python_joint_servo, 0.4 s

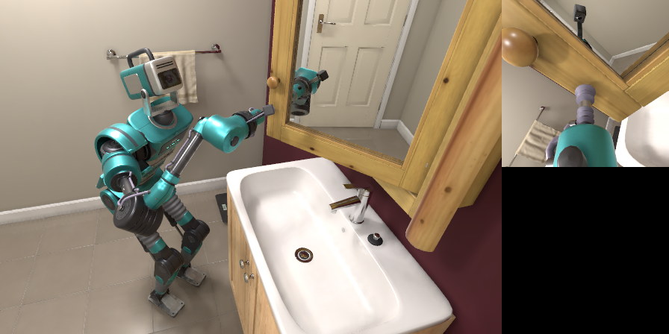R joints 119 38 -46 106 112 -42 29, 498 -5 1252, 20 98 0, 80 -16 -57, 40. Torso joints 352. Camera 818 -727 1645, -37 71 -60, 88 48 3
arm.servo_j([2.077, 0.661, -0.804, 1.855, 1.949, -0.725, 0.509])
arm.gripper.move(0.040)
torso.move(0.352)

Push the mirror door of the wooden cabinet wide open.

arm.servo_j([2.181, 0.843, -1.043, 2.174, 1.252, -0.566, 1.261])
